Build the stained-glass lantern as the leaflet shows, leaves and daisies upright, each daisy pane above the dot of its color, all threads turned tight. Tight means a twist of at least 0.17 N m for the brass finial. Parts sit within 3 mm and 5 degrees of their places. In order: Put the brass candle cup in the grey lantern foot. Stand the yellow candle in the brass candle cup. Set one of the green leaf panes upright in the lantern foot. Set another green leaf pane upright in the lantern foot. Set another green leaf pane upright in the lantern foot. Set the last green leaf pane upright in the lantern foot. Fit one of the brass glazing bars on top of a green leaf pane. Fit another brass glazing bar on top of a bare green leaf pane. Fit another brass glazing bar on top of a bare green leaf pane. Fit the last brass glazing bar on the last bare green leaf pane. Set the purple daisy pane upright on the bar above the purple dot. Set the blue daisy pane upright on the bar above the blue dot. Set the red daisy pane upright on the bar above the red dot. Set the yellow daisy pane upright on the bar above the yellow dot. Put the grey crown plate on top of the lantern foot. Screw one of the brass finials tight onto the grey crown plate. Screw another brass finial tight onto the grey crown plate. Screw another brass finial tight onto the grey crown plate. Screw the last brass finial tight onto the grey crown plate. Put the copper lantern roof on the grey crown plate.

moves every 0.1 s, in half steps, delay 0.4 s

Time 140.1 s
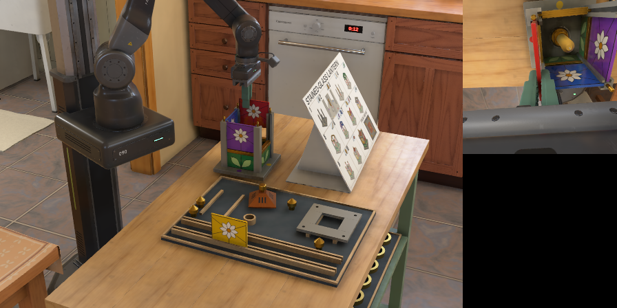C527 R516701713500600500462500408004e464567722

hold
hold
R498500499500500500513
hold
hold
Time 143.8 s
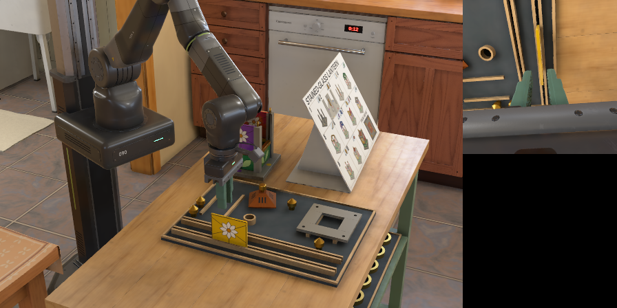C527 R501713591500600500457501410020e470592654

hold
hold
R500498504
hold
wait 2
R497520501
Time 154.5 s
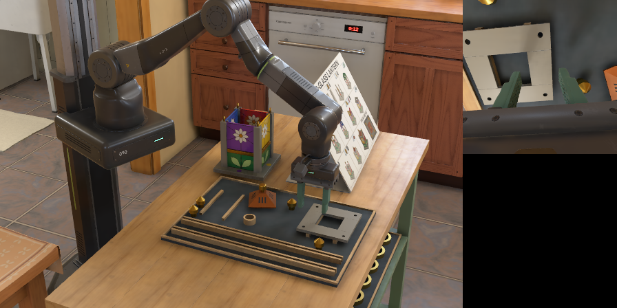C527 R557730616500600500410499543052e502615667

R497498503
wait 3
R498520499
R497538501
R497542501
R499530502499500497460
R497516501499500497460
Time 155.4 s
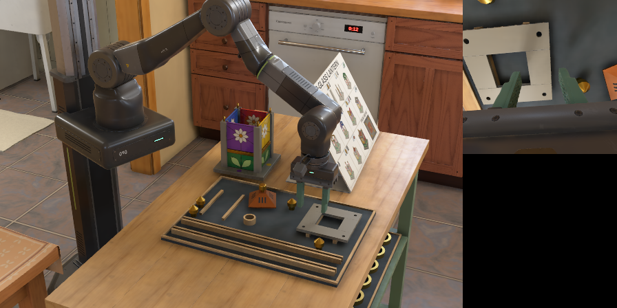C527 R556730616500600500410500543052e502615667

R498504499500500500460
R498498499500500500460
R497498501500500500490
R497498501500500500490
R497494501500500500490
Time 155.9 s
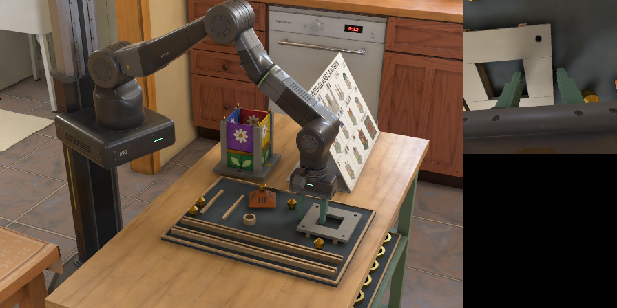C527 R556738616500600500410500543036e505620666

R495468502
R488438508
R469420520
R447422535
R426434551
R414446561500498500500
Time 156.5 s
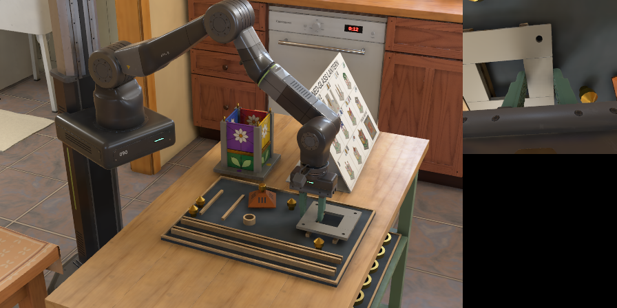C527 R556735616500600500410500543036e504619666

R406454564
R405454566500498500500
R405454566
R408454569500498500500
R411454573
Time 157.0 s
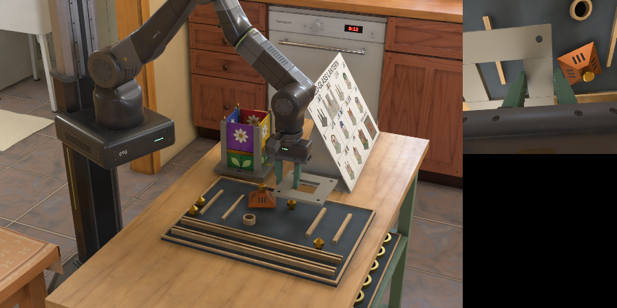C527 R539718629500600500409500542036e492596674

R418452577
R426452585500498500500
R434452592
R450452601
R465452606502498501500
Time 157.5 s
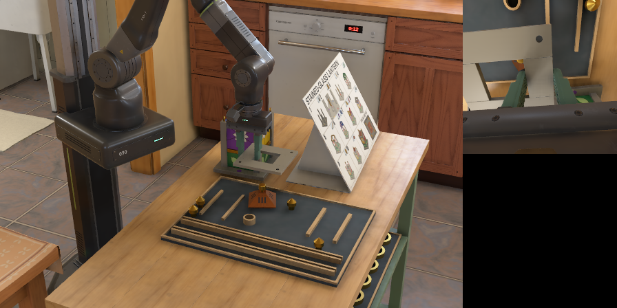C527 R515706648500600500409500541036e475577686

R486456608
R503460608
R515462609501498498500
R518468608
R517490593
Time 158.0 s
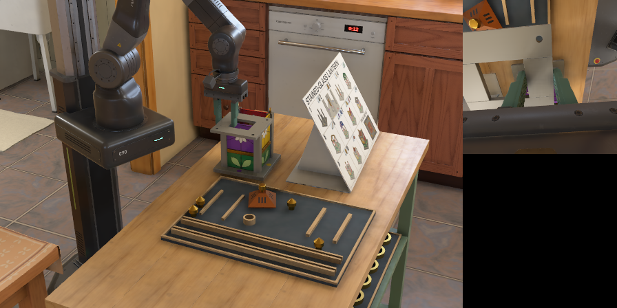C527 R501694674499600500408500539036e455563704

R513516570
R511538539
R505546515
R501530503
R500508500
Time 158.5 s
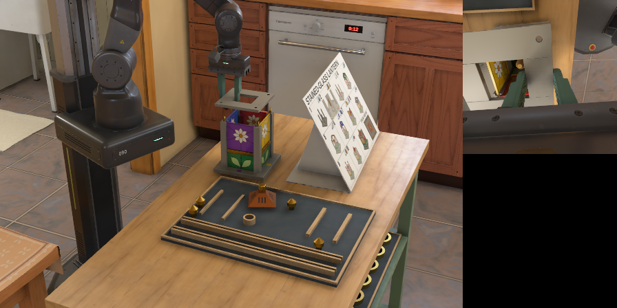C527 R504688700500600500408500539036e445560715

hold
R500498500
hold
hold
hold
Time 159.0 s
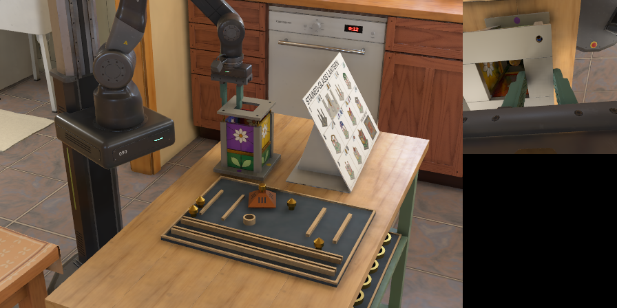C527 R505696704500600500408500539036e453562717

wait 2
R498506499
R498516499499500497500
R500520500
R498518499
R498518499
R498516499
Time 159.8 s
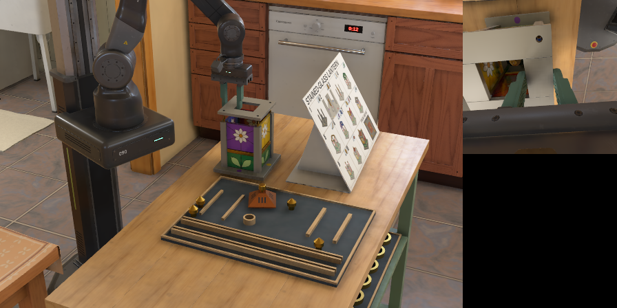C527 R505696704500600500408500539036e453562717

hold
R498500499
hold
hold
R498500499500500500512
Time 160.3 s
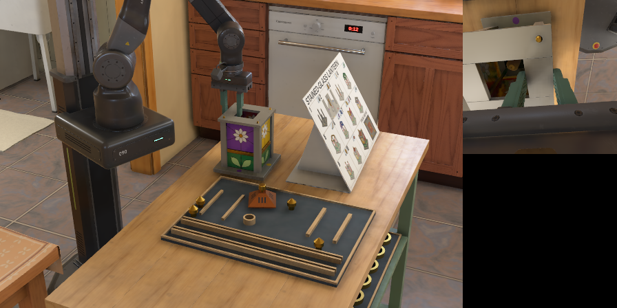C527 R506702704500600500408500539036e459564718

hold
hold
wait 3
R499482497500498500500
R502452494500496500500
R509434482500484500492
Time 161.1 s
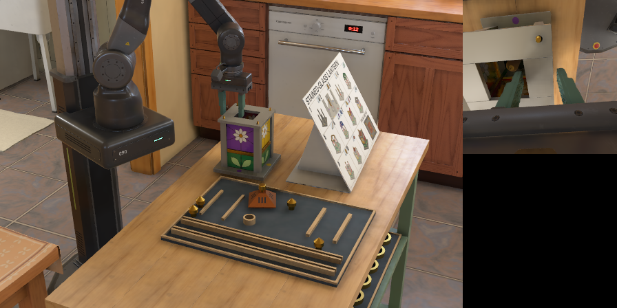C527 R505702704500600500408500539048e459565718

R518440464500466500500
R527460448500452500500
R531482443500448500500
R536500435500440500500
R543512424500428500500
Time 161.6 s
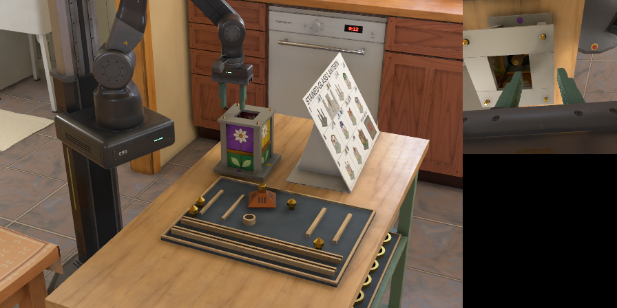C527 R506694702500600500406500534048e452562717

R550524412500418500500
R553536403500408500500
R555546399498404499500
R555554399498406499500
R554558401498406499500
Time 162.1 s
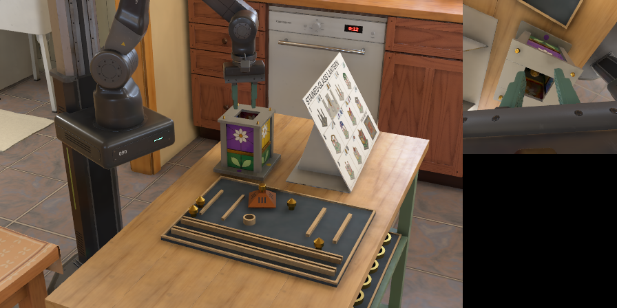C527 R516690686500600501402500481040e457564710

R553560403498408499500
R552562406499410497500
R550560410499412497500
R545556419499420497500
R537548433498434499500
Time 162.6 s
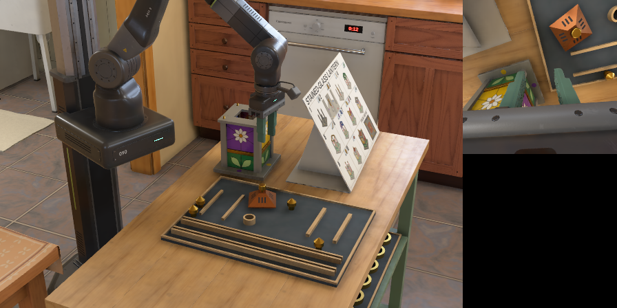C527 R530703659499600501450500413040e478577695

R526544455498454499500
R513544477498476499500
R503536493
R500516500499498497500
hold
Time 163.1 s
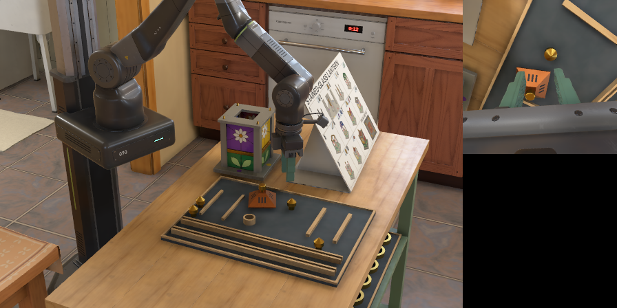C527 R543719636499600501523501403040e493595679

R497498501500500500500
R498498499
hold
hold
R497520501
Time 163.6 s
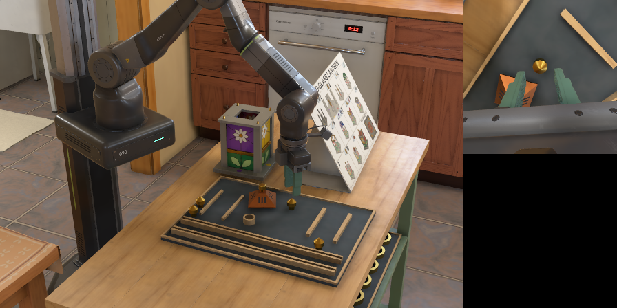C527 R545726633500600500534500406040e497600676

R496540499
R496544499
R498532499
R497526501
R497522501500500500460
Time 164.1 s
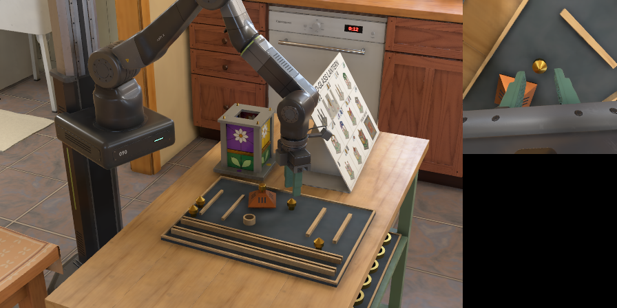C527 R545727633500600500533500406040e497601676

R497512501
hold
hold
hold
hold
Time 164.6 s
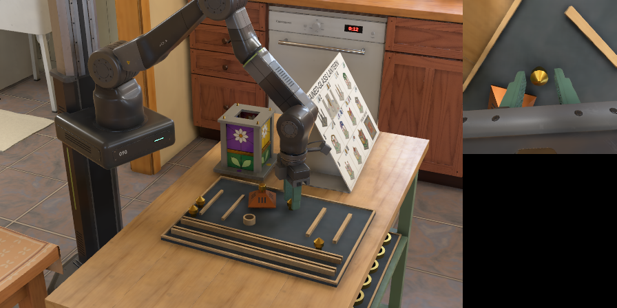C527 R545737633500600500533500406040e501607674

R497494501
R497466503501496498500
R494436509501488498500
R488418525500468500500
R481420542499444502500
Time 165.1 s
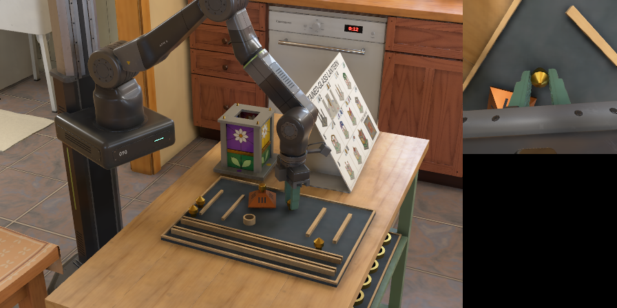C527 R545737633500600500533500406024e501608674

R473428558500422500500
R469436569500408500500
R465440572500400500500
R466442575500398500500
R466442575500398500500
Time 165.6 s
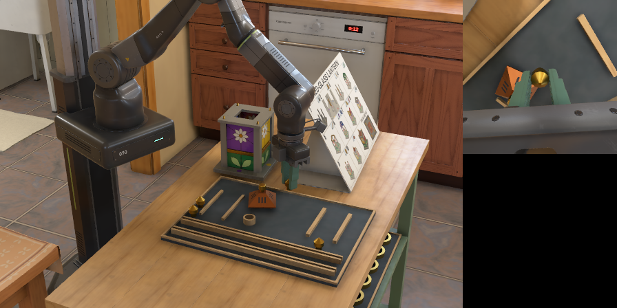C527 R543722638500600500555500416024e494596679

R464442574500398500500
R464440574502398501500
R467442573502400501500
R468444571500404500500
R470450566500412500500
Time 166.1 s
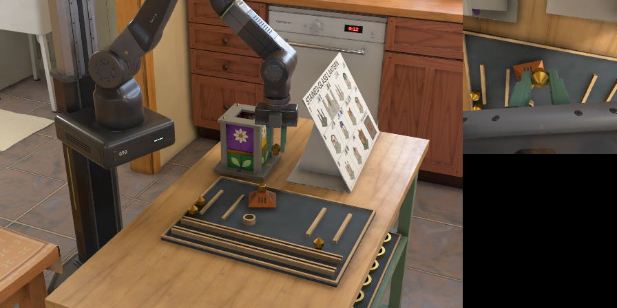C527 R534706657500600499600500492024e482579693

R473462552502428501500
R481478538502446501500
R489504522500468500500
R494524510500486500500
R497520503
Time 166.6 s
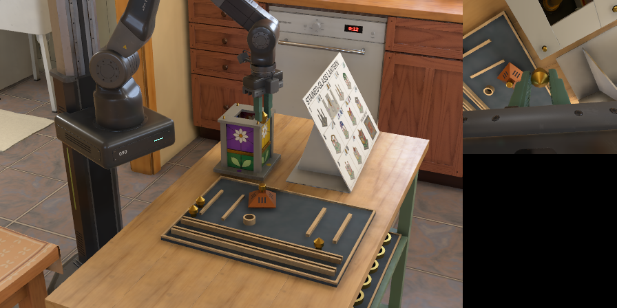C527 R526691677500600499568500573024e466568706

R498506499500498500500
hold
hold
hold
hold
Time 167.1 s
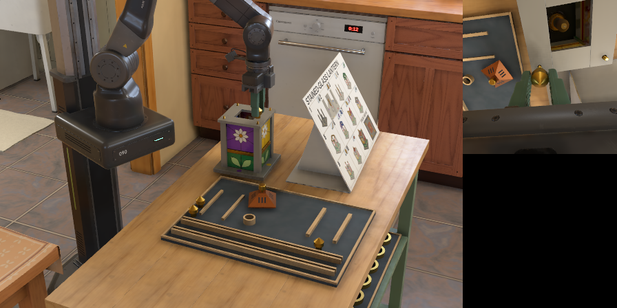C527 R524692682500600500545500589024e464567708

hold
R498500499
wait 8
R498506499
R497514501
R497518501
R498514499500508500500
R498508499501548498500
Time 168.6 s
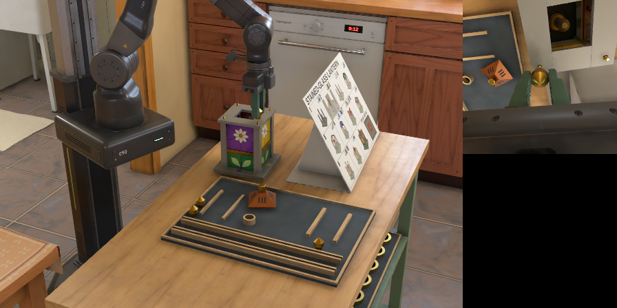C527 R524692682500600500545500589024e465567708

R498502499501592498500
R498500499500614500500
R498502499500620500500
R498502499500620500500
R498502499500618500500
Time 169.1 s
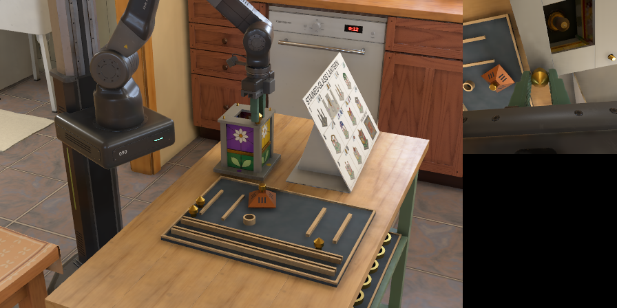C527 R524696682500600500557500582024e467568708

R498502499500618500500
R498500499500618500500
R498500499500618500500
R498502499500618500500
R498502499500620500500
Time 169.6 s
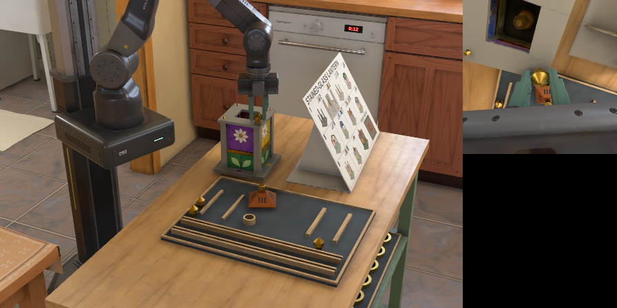C527 R524696682500600500599500488024e467568708

R498502499500620500500
R498500499500618500500
R498500499500618500500
R498500499500618500500
R498500499500618500500
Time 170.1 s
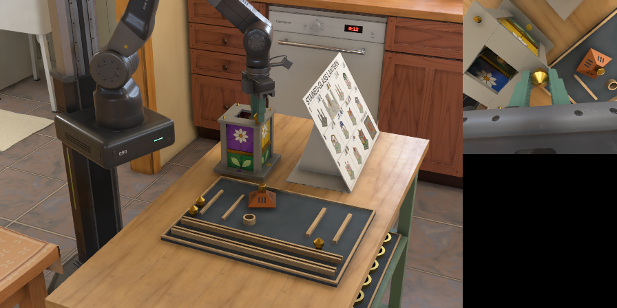C527 R524696682500600500534500406024e467568708

R498502499500618500500
R498502499500620500500
R498500499500620500500
R498500499500618500500
R498500499500618500500
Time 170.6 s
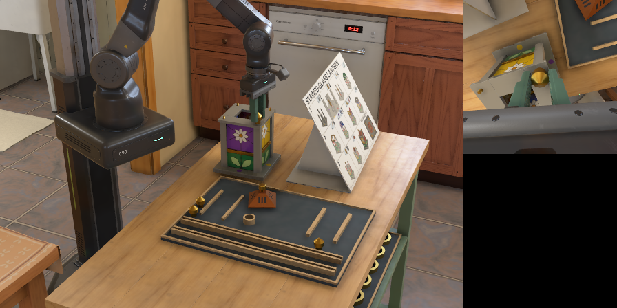C527 R524696682500600500432500427024e468568708

R498500499500618500500
R498500499500618500500
R498502499500618500500
R498502499500620500500
R498502499500612500500
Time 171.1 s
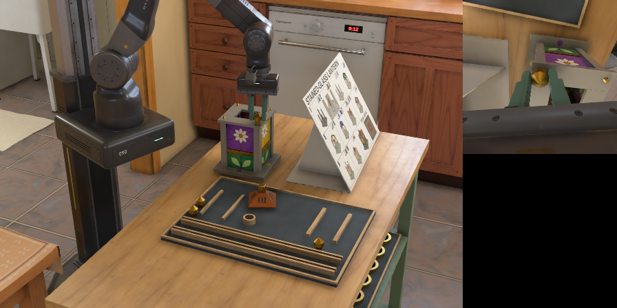C527 R524696682500600500408500538024e468568708

R498502499500570500500
hold
R498500499500504500500
hold
hold
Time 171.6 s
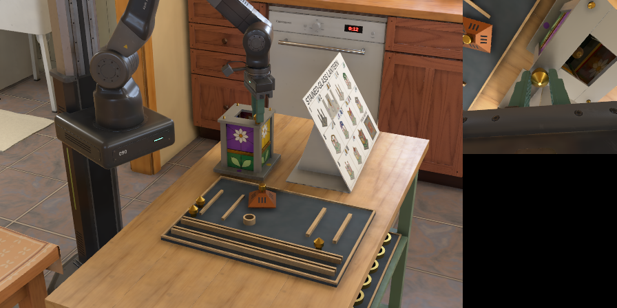C527 R524696682500600500480500598024e468568708

R498502499500498500510
hold
hold
hold
hold
hold
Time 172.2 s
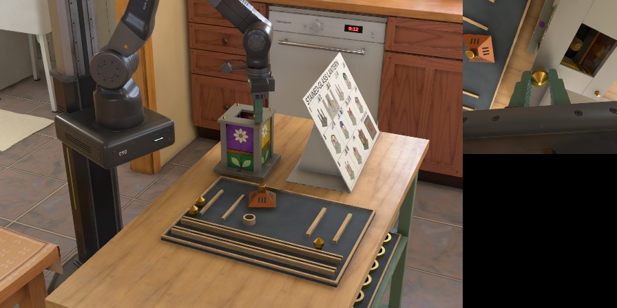C527 R524696682500600500491500600024e467568708

R497498501500492500500
R497496501500452500500
R498496499500408500500
R498496499500388500500
R498498499500384500500
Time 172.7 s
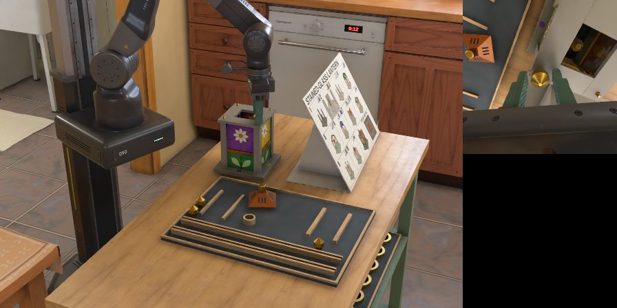C527 R524697682500600500490500600034e468569708

R498500499500384500500
R498500499500384500500
R498498499500382500500
R497498501500382500500
R497498501500382500500
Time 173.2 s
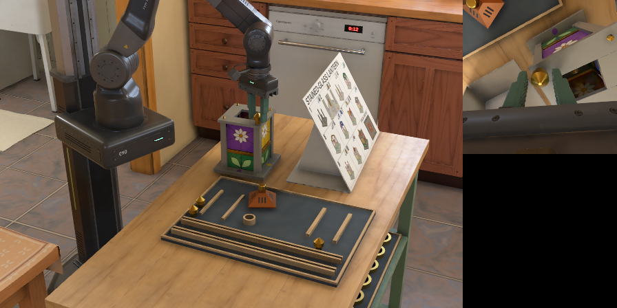C527 R524696682500600500423500564034e468568708

R498500499500384500500
R498500499500384500500
R498498499502384501500
R497498501500382500500
R498500499500382500500
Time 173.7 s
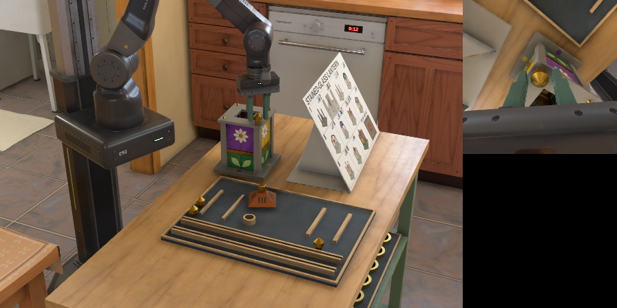C527 R524696682500600500408500462034e467568708

R498500499500382500500
R498498499500384500500
R497498501500384500500
R497498501500384500500
R498500499500382500500
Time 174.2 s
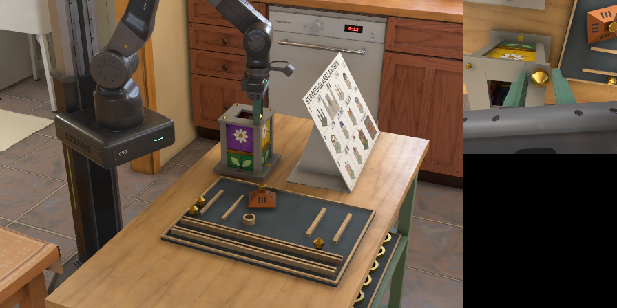C527 R524696682500600500491500400034e468568708

R498500499500382500500
R498498499500384500500
R497498501501392498466
R497498501501430498500
hold
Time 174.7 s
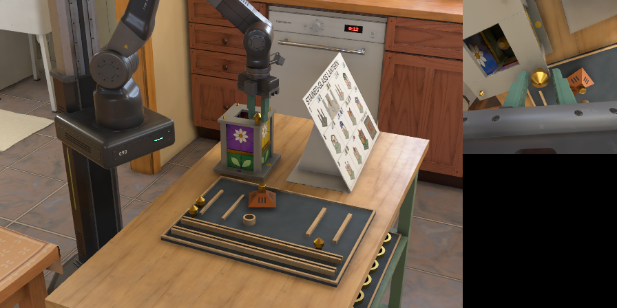C527 R524696682500600500584500446034e468569708

hold
R498498499500508500500
R498498499500548500500
R498498499500590500500
R498498499500610500500
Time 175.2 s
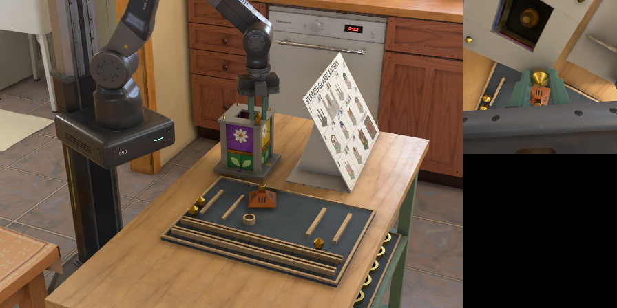C527 R524696682500600500599500517024e467568708

R498498499500614500500
R498500499500616500500
R498500499500616500500
R498498499500614500500
R498498499500614500500
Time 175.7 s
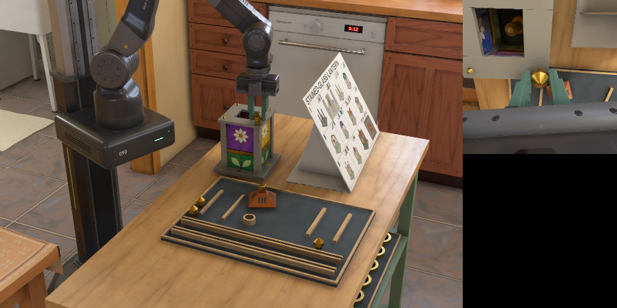C527 R524696682500600500593500463024e467568708

R498498499500616500500
R498498499500616500500
R498498499500614500500
R498500499500614500500
R498498499500614500500
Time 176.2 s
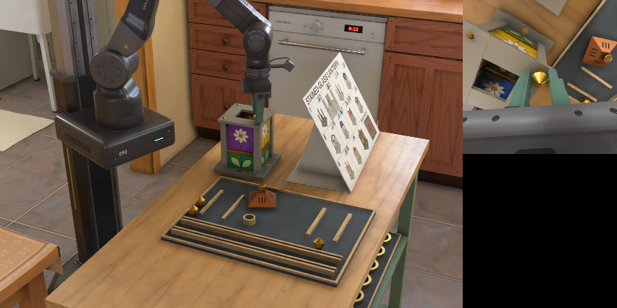C527 R524696682500600500512500401024e467568708

R498498499500616500500
R498498499500616500500
R498498499500614500500
R498498499500614500500
R498500499500616500500
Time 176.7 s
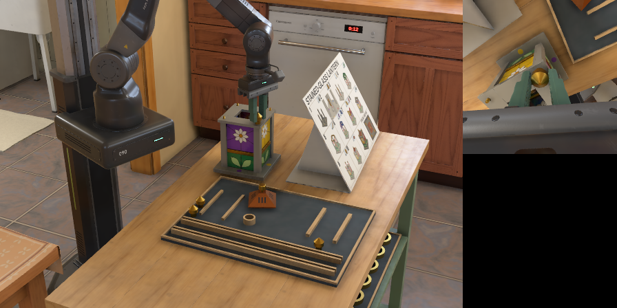C527 R524696682500600500419500441024e468568708

R498498499500616500500
R498498499500614500500
R498498499500614500500
R498498499500608500500
R498498499500568500500
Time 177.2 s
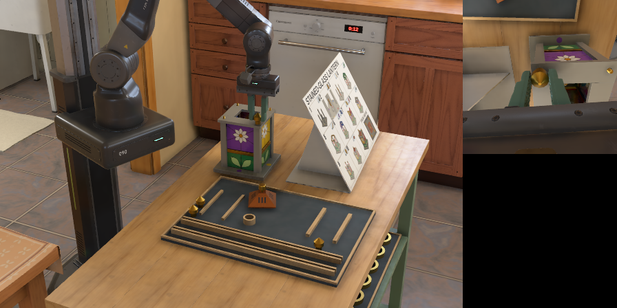C527 R524696682500600500410500543024e468569708

R498498499500524500500
hold
hold
R498498499500500500510
hold
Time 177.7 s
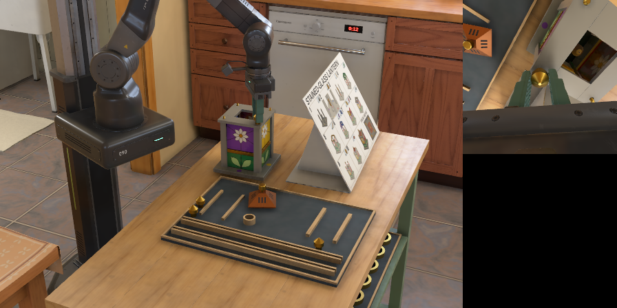C527 R524697682500600500480500598024e468569708

hold
hold
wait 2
R498500499500474500500
R498500499500428500500
R497500501500396500500
